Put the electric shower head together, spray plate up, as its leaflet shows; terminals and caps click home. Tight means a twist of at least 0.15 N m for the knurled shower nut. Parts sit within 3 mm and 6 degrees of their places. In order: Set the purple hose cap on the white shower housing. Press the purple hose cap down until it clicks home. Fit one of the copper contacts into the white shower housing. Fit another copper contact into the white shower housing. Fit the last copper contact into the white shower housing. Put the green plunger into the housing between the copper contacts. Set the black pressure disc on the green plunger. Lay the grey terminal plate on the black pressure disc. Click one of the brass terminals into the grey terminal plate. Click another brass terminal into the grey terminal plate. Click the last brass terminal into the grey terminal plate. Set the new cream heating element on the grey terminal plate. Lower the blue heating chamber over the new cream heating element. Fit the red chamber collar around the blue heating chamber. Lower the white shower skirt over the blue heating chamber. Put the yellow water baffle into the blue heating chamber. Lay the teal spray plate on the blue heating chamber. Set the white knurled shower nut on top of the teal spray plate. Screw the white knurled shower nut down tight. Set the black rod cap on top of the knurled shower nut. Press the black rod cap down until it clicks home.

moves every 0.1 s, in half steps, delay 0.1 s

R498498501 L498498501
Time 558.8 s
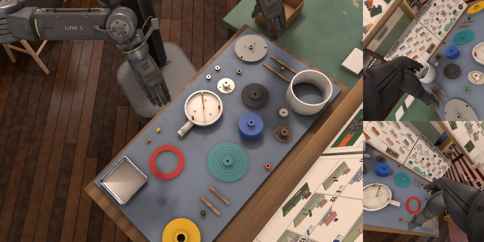C568 R463693354500600500551500414080t513490603i518589604m503590605r489590602l476588586e374645379 L539700404500600500450500586081t513510603i518411604m503410605r489410602l476412586e547661498

B504499499
B513495497
B525489494
B536485492
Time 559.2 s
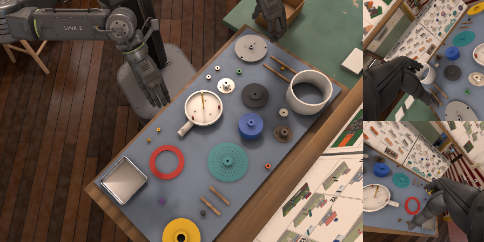C568 R463692351500600499550500413080t513490603i518589604m503590605r489590602l476588586e375645377 L540700401500600500450500587081t513510603i518411604m503410605r489410602l476412586e547661495

B544482490
B547481489
B545481489
B540483490
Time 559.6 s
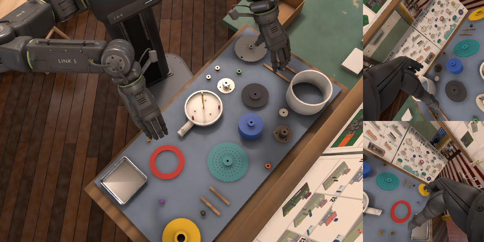C568 R461694324500600501547501412080t513490603i518589604m503590605r489590602l476588586e374645355 L540701372500600501453499588081t513510603i518411604m503410605r489410602l476412586e550661466

B531487493
B519493496
hold
hold
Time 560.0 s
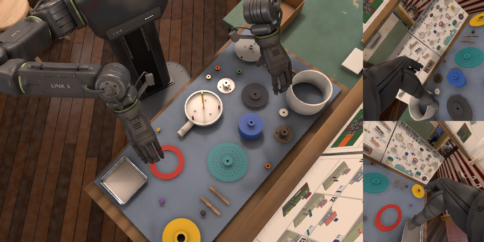C568 R460694314500600500546500411080t513490603i518589604m503590605r489590602l476588586e373644346 L539700360500600501454499589081t513510603i518411604m503410605r489410602l476412586e552661455

R500496510
hold
hold
L498502494
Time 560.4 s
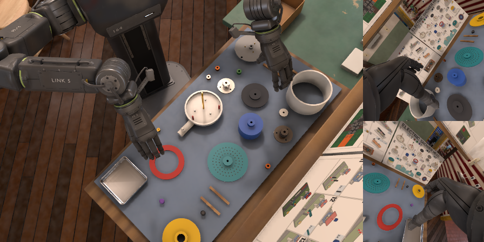C568 R460693316500600500546500411080t513490603i518589604m503590605r489590602l476588586e373645346 L539700362500600500454500589081t513510603i518411604m503410605r489410602l476412586e552661455

hold
hold
hold
Rm500498500
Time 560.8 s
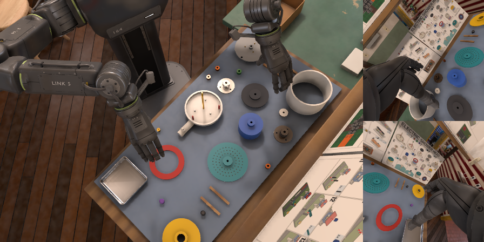C568 R460693316500600500546500411080t513490603i518589604m503590605r489590602l476588586e373645346 L539700362500600500454500589081t513510603i518411604m503410605r489410602l476412586e552661455

Ri498500500m500483498r500489501l500497502
Ri496500500m500460486r500467495l501480506
Ri496500500m501453466r501449473l505453495
Rm502468462r502458459l506450470
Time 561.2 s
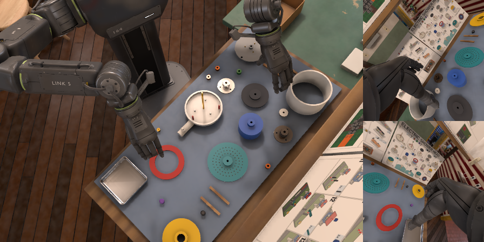C568 R460693315500600500546500411071t513490603i515589604m503558597r490564600l477573591e373645346 L539700362500600500454500589081t513510603i518411604m503410605r489410602l476412586e552661455

Rm501488473r502481461l504470461
Rr501496482l501493473
Rl500501489
Rr500500498
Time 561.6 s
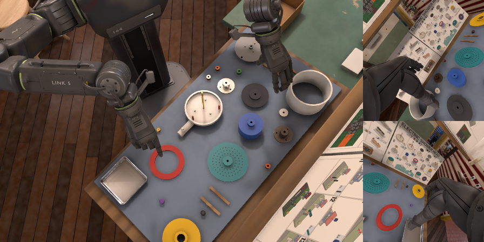C568 R460693316500600500546500411060t513489603i513588604m505537563r492533559l482532553e373645346 L539700362500600500454500589081t513510603i518411604m503410605r489410602l476412586e552661455

Rr500500497l500500497 Lm500502500
Li498500500m500517498r500511501l500503502
Li496500500m500540486r500539494l501520506
Li496500500m501546466r501551474l505547495
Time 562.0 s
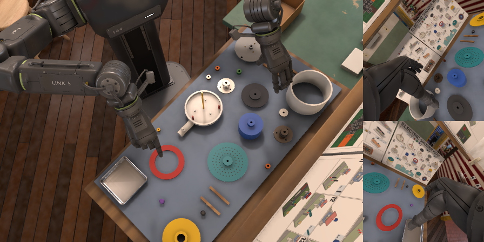C568 R460693316500600500546500411060t513489603i513588604m505536563r492533556l482533550e373645346 L539700362500600500454500589076t513510603i516411604m503432602r489427603l477419589e552661455

Lm502532462r502539459l506550470
Lm501512473r502517462l504530461
Lr500503480l501507473
Lr500500493l500499489
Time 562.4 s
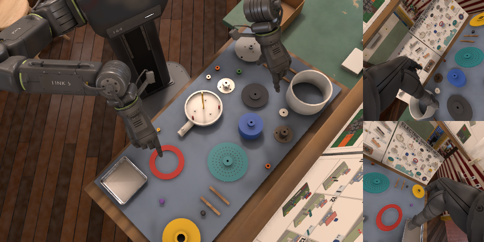C568 R460693316500600500546500411060t513489603i513588604m505536563r492533556l482532550e373645346 L539700362500600500454500589060t513511603i513412604m505463564r491466560l482468557e552661455

R498500501t500501500i499499500 Lr500500498
R496510495502500499500t500506501i499493501 Ll500500498
R495526486502498496500t500512501i500488501 Lr500500499
R491554472504498492500t500515501i500490500 Lr500500499
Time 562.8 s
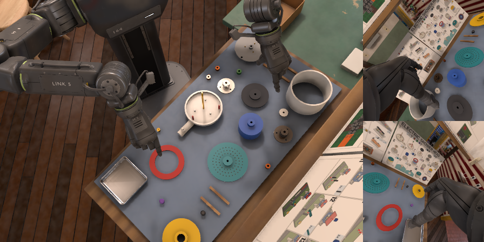C568 R460694315500600501546500411052t513493604i513581606m505536563r492533556l482532550e373645346 L539700362500600500454500589060t513511603i513412604m505463562r491466556l482467551e552661455

R490578457506496488500t500513500
R487600447508496484500t500512500i500493499e481566474
R485610441508496481500t500506500i500491500e482570476
R485616436508496481500t500505500i500496500e486570478
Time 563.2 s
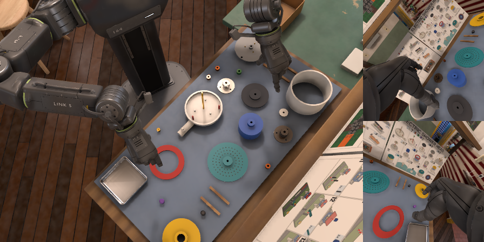C568 R459708308507600505548501412030t513510605i513570606m505536563r492533556l482532550e371653342 L539700362500600500454500589060t513511603i513412604m505463562r491466555l482467551e552661455

R485618436510496480500t499500500
R485620436510494480500t501511498i501489498m500500499r500501499
R485620436508496481500t500501500i500498500m501500500r500501500
R486616438508496481500t500500501
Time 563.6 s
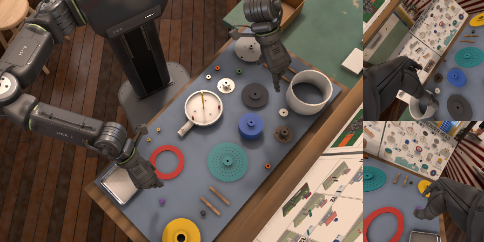C568 R457729296518598512551501414019t513517604i513561605m505536562r492534555l482532550e369666338 L539700362500600500454500589060t513511603i513412604m505463562r491466555l482467551e552661455

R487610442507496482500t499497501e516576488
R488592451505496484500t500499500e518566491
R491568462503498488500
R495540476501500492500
